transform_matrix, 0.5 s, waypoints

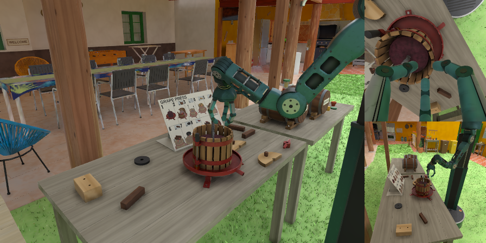R 356 -346 270, 2 -7 -100, 64 77 -4, 34, tips 0 -25 152, 22 13 152, -22 13 152. Base. Camera 787 550 619, -26 -91 -34, -96 28 -1
matrix: -0.768 0.640 0.015 0.356 0.638 0.767 -0.068 -0.346 -0.056 -0.043 -0.998 0.270; gripper: 0.034; thumb: 0.000 -0.025 0.152; index: 0.022 0.013 0.152; middle: -0.022 0.013 0.152
base: 0.000 0.000 0.000

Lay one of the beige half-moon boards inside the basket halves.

matrix: -0.481 0.874 0.062 0.305 0.857 0.484 -0.179 -0.360 -0.186 -0.033 -0.982 0.252
